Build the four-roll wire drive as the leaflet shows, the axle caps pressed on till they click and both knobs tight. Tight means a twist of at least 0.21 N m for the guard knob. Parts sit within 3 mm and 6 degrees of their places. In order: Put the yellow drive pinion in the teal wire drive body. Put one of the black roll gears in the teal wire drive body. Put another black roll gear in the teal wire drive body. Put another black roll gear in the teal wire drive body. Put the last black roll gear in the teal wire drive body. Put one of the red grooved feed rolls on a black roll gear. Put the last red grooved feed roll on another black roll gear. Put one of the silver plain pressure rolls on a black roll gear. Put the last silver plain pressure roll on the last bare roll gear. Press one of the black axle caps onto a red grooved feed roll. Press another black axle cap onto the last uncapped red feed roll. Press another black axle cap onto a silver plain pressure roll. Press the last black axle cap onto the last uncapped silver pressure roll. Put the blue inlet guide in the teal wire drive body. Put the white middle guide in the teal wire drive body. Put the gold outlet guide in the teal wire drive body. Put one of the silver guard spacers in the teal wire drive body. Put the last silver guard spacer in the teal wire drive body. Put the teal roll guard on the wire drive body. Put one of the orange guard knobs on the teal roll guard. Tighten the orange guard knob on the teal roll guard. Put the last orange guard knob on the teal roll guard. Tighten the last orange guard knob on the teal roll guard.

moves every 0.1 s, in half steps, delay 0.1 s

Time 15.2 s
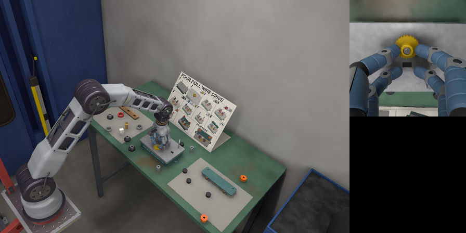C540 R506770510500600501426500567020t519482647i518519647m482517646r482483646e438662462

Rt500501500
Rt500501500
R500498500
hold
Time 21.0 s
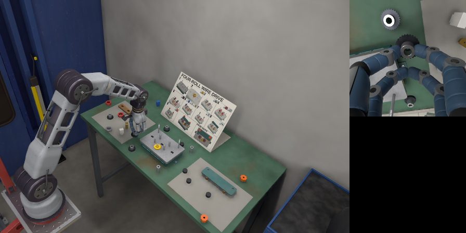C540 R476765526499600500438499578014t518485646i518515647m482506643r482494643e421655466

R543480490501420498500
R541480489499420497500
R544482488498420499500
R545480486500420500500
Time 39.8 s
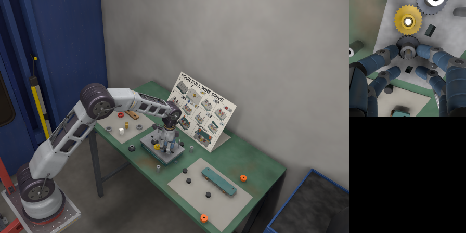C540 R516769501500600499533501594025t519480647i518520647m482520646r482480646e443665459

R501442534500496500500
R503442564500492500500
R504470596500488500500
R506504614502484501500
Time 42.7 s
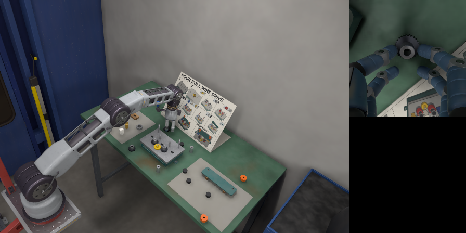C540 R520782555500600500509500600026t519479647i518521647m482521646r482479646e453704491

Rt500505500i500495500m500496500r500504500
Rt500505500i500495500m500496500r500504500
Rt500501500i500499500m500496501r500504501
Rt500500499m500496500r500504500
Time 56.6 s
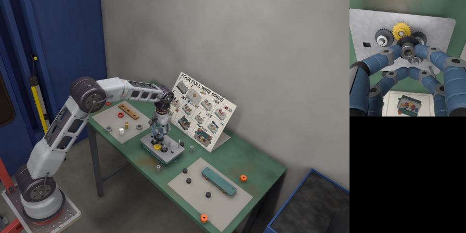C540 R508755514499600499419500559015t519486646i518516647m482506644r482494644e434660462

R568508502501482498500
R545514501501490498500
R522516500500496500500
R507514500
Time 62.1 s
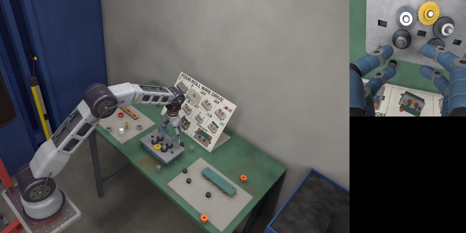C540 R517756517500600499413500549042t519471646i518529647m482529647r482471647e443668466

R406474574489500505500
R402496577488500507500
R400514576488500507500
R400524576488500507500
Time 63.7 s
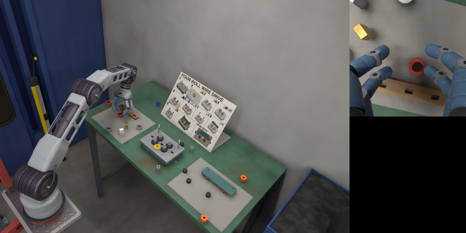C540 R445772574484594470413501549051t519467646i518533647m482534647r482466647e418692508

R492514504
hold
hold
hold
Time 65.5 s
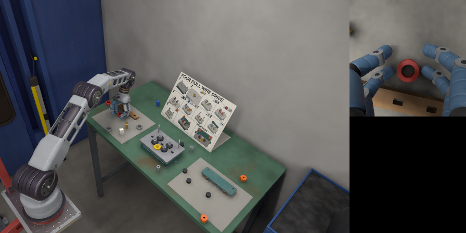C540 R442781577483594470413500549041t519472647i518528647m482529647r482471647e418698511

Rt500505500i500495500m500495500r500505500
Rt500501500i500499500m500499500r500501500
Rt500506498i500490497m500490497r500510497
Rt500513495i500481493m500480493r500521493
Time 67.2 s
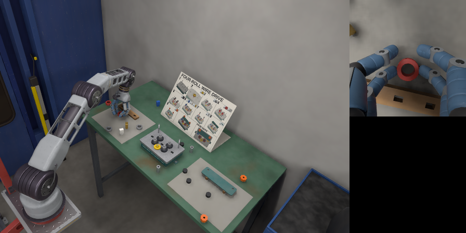C540 R442778576483594470413500549025t519479646i518521646m482524648r482476648e418697511

R562452431496502495500r500510497
R573464419494504494500m500489497r500511496
R580474411494504494500
R580478411496504492500m500488496r500512496
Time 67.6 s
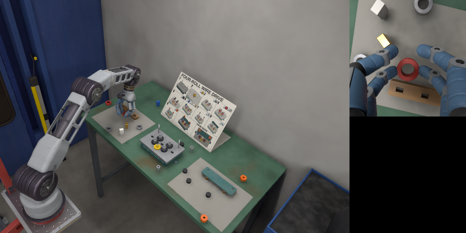C540 R453769563485594468414503550025t519479646i518521646m482524647r482476648e421686502

R580480411496504492500
R578480410494504491500m500487496r500513496
R580482411494504491500
R578482410494504491500m500486496
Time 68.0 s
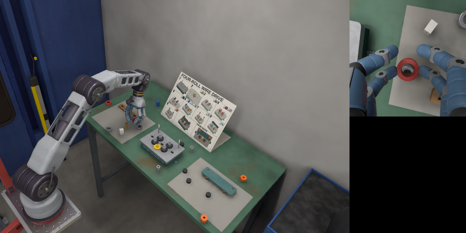C540 R470764544489593466415509553026t519479646i518521646m482524647r482476647e427676491

R580480411496504492500r500514495
R579482413496504492500
R573484419494502494500m500485495r500515495
R562488428496502495500m500484495
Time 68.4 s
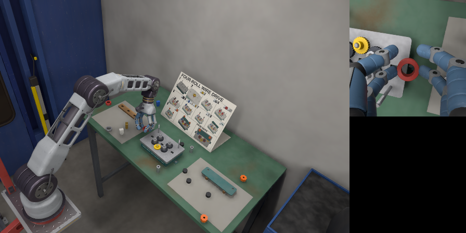C540 R486761526493593463418515555026t519479646i518521646m482524647r482477647e432671482

R545498450498502496500r500515495
R527508470r500516495
R510514488m500483494
R503514495r500517495
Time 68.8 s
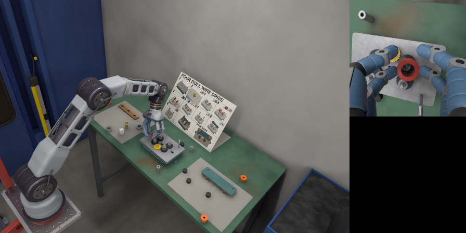C540 R495760514494592462419518556026t519479646i518521646m482524647r482477647e436670476

Rm500482494
Rm500482494r500518495
Rm500481494
Rr500519494
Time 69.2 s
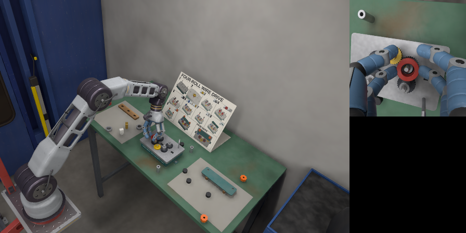C540 R496762514494592461419518555026t519479646i518521646m482523647r482477647e436670477

R500500500
R502504501498500499500m500480493
R502508504r500520493
R501510503497500501500
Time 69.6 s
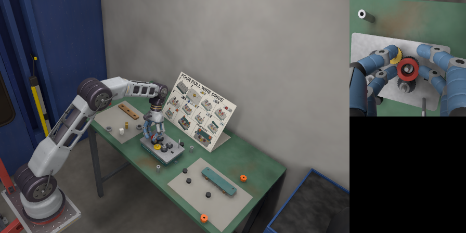C540 R496762514495592461419519555026t519479646i518521646m482523647r482477647e436670477

R500506500m500479493r500521493
R501506498
R504504498m500478492r500521492
R504504498504500505500r500522492
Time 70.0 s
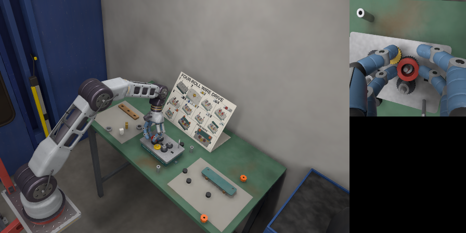C540 R496764514495591460419519555026t519479646i518521646m482523647r482477647e437672478

R505504496508500510500
R505504496510500514500m500477492r500522492
R507506497511500517500
R506504499511500517500m500476491r500523491
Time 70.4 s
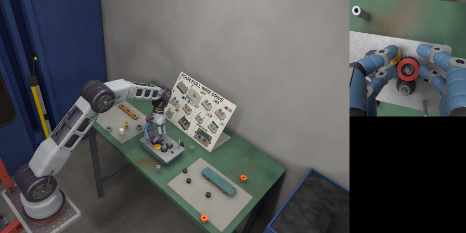C540 R497765513488593465418511556026t519479646i518521646m482523647r482477647e439672476

R504506498510500514500
R501506498506500509500
R501510498m500475491r500524491
R499510502
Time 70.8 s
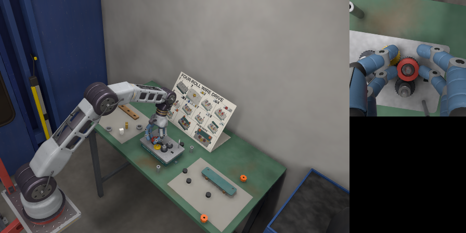C540 R497766513480593470417500556026t519479646i518521646m482523647r482477647e443674475

R500508500m500475490
R500506500m500474490
Rr500525490
hold
Rm500473489
Rt500497500i500502500m500475490r500524490
R500500500t500494500i500506500m500479491r500520491
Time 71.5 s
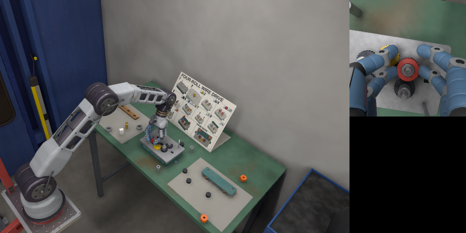C540 R497768513480593470417500556026t519479646i518521646m482523647r482477647e443675475

Rt500491500i500509500m500483492r500516492
R500498500m500484492r500515493
Rm500486493r500514494
Rm500487494r500513495
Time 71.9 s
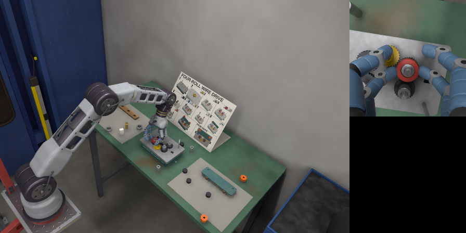C540 R497767513480593470417500556042t519471647i518529646m482523645r482476645e443675475

Rm500488495r500512495
Rm500489496r500510496
Rm500490497r500509497
Rm500491498r500508497
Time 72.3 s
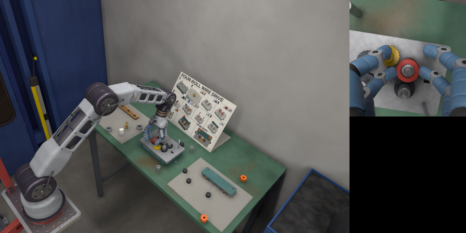C540 R497767513480593470417500556044t519470646i518530646m482523644r482476645e443675475

Rm500493498r500507498
Rm500494499r500506499
Rm500495499r500505499
Rm500496500r500504500
Rm500497500r500503500
Rm500498500r500502500
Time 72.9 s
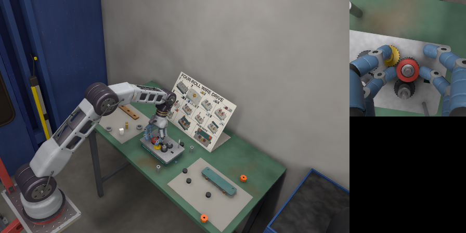C540 R497767513480593470417500556044t519470646i518530646m482524645r482475645e443675475

Rm500499500r500502500
Rm500500501r500501500
Rt500498500i500502500m500503500r500497500
Rm500504500r500496500
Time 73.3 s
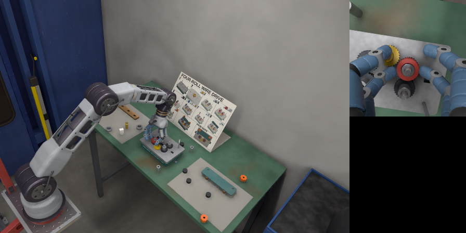C540 R497767513480593470417500556044t519470646i518530646m482525646r482475646e443675475

Rm500505500r500495500
Rm500505501r500495501
hold
hold
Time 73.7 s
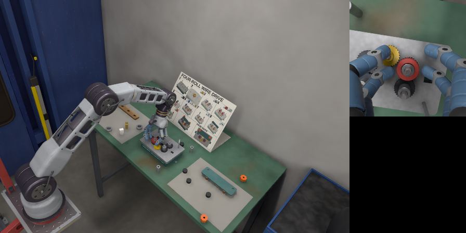C540 R497767513480593470417500556048t519468646i518532646m482530646r482470646e443675475

R498480503500502500500t500498500i500502500m500503500r500497500
R491458511500504500500r500498500
R472442532500508500500
R452442555500514500500
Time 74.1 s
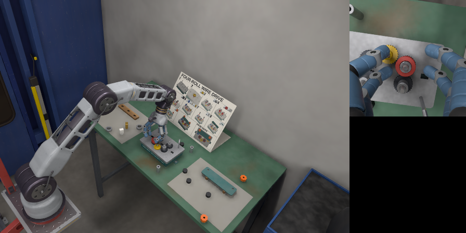C540 R496762515479593470418500558050t519467646i518533646m482533647r482467647e442673475

R433458576500522500500
R422478590500528500500
R416500595499532502500
R415510597502536501500
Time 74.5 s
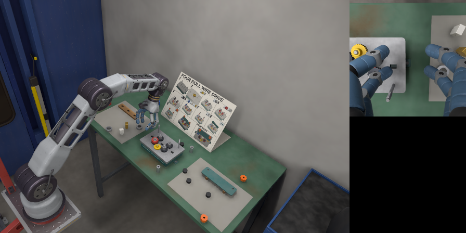C540 R482754531476593474429501570051t519466646i518533646m482534647r482467647e436672480

R416518595502538501500
R416522595502540501500
R417528594502540501500
R417528594502540501500
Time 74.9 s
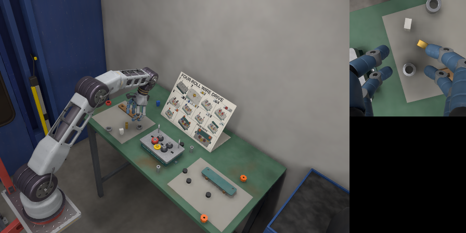C540 R465758552469593482450501587051t519466646i518533646m482534647r482467647e431676488

R417528594500540500500
R419528595500542500500
R417528594503540499500
R417528594503540499500
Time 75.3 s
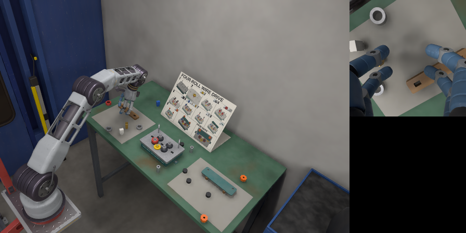C540 R448764572466594491477501597051t519466646i518533646m482534647r482467647e425681497

R417528594502538501500
R417528594502536501500
R417530594500532500500
R418528592501530498500
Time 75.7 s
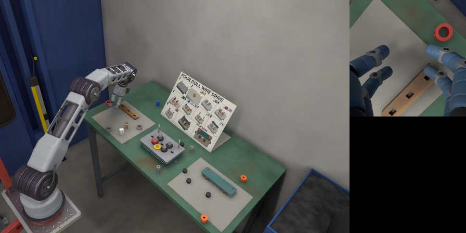C540 R431770592465594500503501600051t519466646i518533646m482534647r482467647e418688506

R432526578503524499500
R447518559503516499500
R466516540502510501500
R478512526500506500500
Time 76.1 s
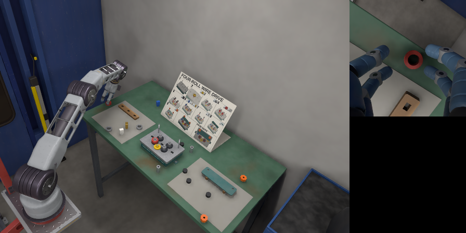C540 R418775607466594506518501598051t519466646i518533646m482534647r482467647e411699514

R492508512
hold
hold
R501508498502500501500t500501500i500499500m500498500r500502500
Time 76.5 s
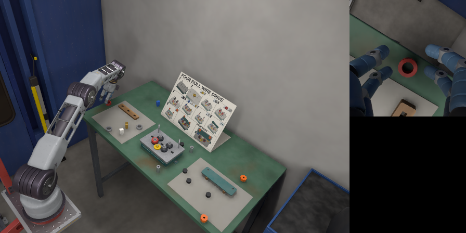C540 R416776609467594506520501598051t519466646i518533646m482534647r482467647e410702516

R503516499t500502500i500497500m500496500r500504500
R503524499t500511498i500484497m500483496r500516496
R500526500t500502500i500498500m500498500r500501500
R500522500t500507499i500491498m500491498r500509498
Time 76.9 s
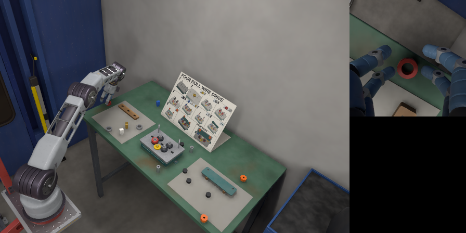C540 R417780609466594507520500598038t519472646i518526645m482525645r482475645e410703516

R500514500t500496501i500506502m500507502r500493502
R500508500m500505501r500495501
Rm500507501r500493501
R500500500m500503500r500497500
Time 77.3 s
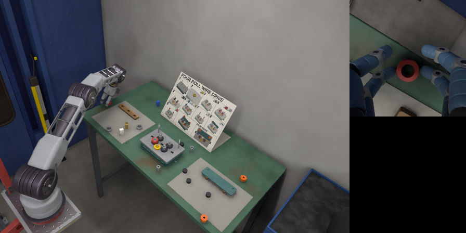C540 R417782609466594507520500598043t519470646i518529647m482529647r482471646e410704517

Ri500501500r500499500
Rt500501500i500498500m500498500r500502500
Rt500505500i500494500m500495500r500505500
Rr500509500
Rt500505500i500494500m500495500r500505500
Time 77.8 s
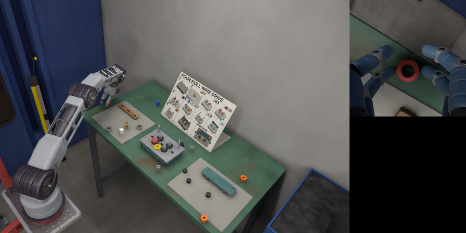C540 R417782609466594507520500598039t519472646i518527647m482528646r482472646e410704517

Rt500505500i500495500m500495500r500505500
Rt500505500m500495500r500504500
Rt500502500i500495499m500495499r500505499
Rt500509496i500484494m500484494r500517494
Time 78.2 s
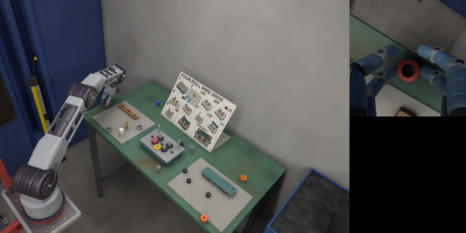C540 R417782609466594507520500598027t519478646i518521647m482525647r482476647e410704517

Rt500515493i500475489m500473489r500527489
Rt500513494i500480491m500475490r500525490
Rt500505499i500493497m500479493r500521492
Rt500489506i500519508m500497501r500502501
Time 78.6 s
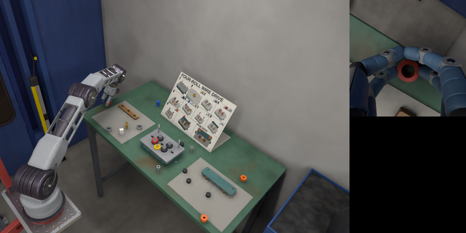C540 R417782609466594507520500598000t519490641i518502639m482523646r482477646e410704517

hold
Ri500516506m500496501
R500498500t500497501m500494500r500504500
R502482497i500502500m500494499r500505499
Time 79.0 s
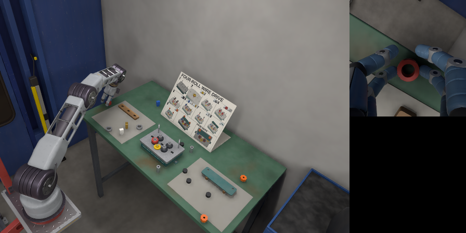C540 R417782609466594507520500598024t519479647i518520647m482525648r482476648e410703517

R508464491m500493499
R530454465501494498500m500493498r500507498
R556460436503490499500m500492498
R577466416503486499500m500492497r500508498
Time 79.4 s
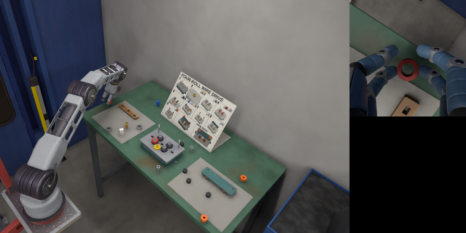C540 R421775604466594507517499598026t519479647i518521647m482524648r482476648e411699514

R584474409503482499500r500508497
R584476405503480499500m500491497r500509497
R585478403504480501500m500491497
R586480406504478501500r500510497
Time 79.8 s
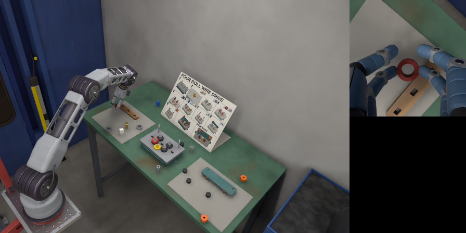C540 R437770585466594505505496600026t519479647i518521647m482524647r482476647e418684502

R586480406504476501500m500490497
R586478406503476499500m500490496r500511497
R584478405504476501500m500489496
R586478406504474501500r500512496
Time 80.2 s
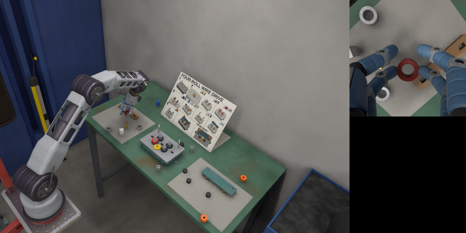C540 R454766565465593503489493599026t519479647i518521647m482523647r482476647e426676491

R585480403504474501500m500488496
R586480406504474501500r500513496
R584480405504476501500r500513496
R586478406504476501500m500487496
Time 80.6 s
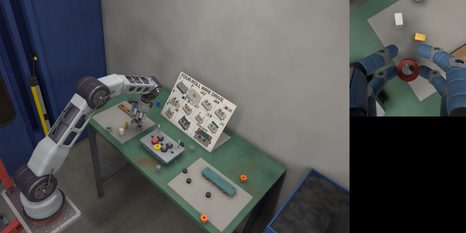C540 R472761545463593500471488595026t519479647i518521647m482523647r482476647e433671481

R586476406504476501500r500514496
R586480406503476502500m500486496
R584482405503478502500r500515495
R586484406503480502500m500485496
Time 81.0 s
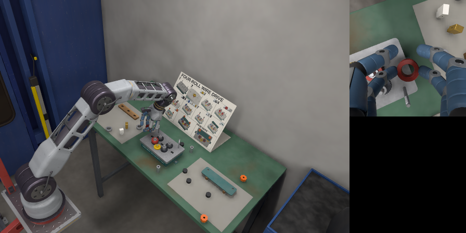C540 R489757524462593497456484588026t519479647i518521647m482523647r482476647e441670472

R585486407502480501500r500516495
R580498411502482501500
R569510421502486501500m500484496r500516495
R547524447m500483495r500517495
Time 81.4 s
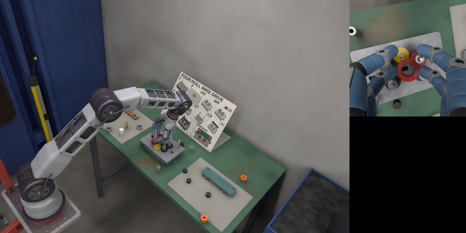C540 R505755505461592494445482581026t519479647i518521647m482523647r482477647e449673464

R525532473500496500500
R508532491r500518495
R502522497m500482494r500518494
R499510502
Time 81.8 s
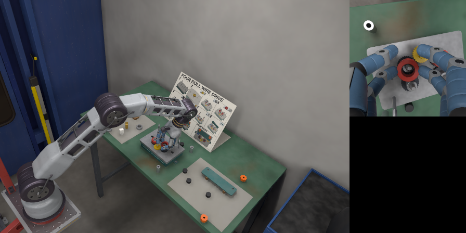C540 R510761499461592494443481580026t519479647i518521647m482523647r482477647e454676461

Rr500519494
Rm500481494
hold
R500500500r500520493
R500504500m500480493
R502508501498500503500
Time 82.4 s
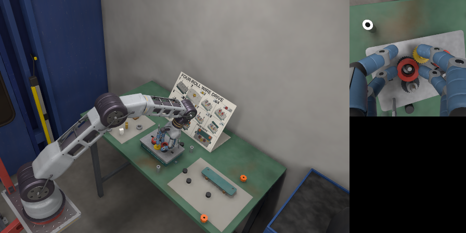C540 R510762500461592494443481580026t519479647i518521647m482523647r482477647e454677462

R502508501r500521493
R501506503m500479493
R497502501m500479492
R498504503498500499500m500478492r500522492
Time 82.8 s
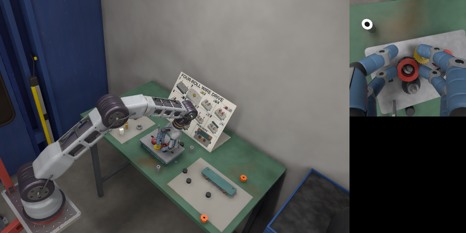C540 R510763500460591493443481580026t519479647i518521647m482523647r482477647e456678462

R498504503494500494500
R497504505491500492500m500478492
R495502504486500488500r500523492
R497504505483500489500m500477492
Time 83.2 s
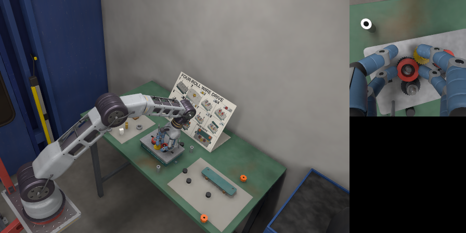C540 R510764500463592489443486581026t519479647i518521647m482523647r482477647e454678463

R497506505483500489500m500477491r500523491
R498508503487500491500r500524491
R497506501493500493500m500476491
R500508500
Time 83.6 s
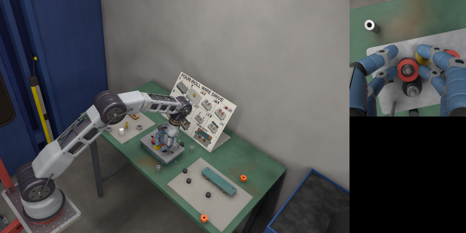C540 R509766501469593479442499581026t519479647i518521647m482523647r482477647e452678467

R501510498r500525491
R500510500r500525490
R500506500m500475490
hold
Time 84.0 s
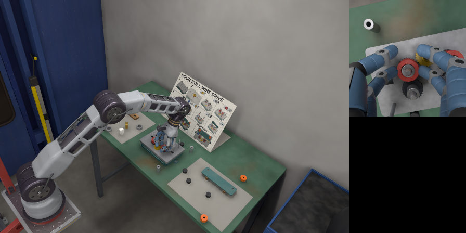C540 R509767501471593478442501582026t519479647i518521647m482523647r482477647e452678467

Rr500526490
Rm500474490
Rt500498500i500502500m500475490r500525490
Rt500495500i500505500m500479491r500521491
R500500500t500492500i500508500m500483492r500517492
Rt500493500i500508500m500485493r500515493
R500498500i500505500m500486493r500514493
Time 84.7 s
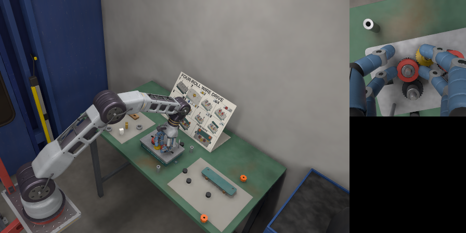C540 R509768501471593478442501582037t519473647i518526647m482523646r482477646e452678467

Rm500487494r500513494
Rm500489495r500512495
Rm500490496r500511496
Rm500491497r500509497
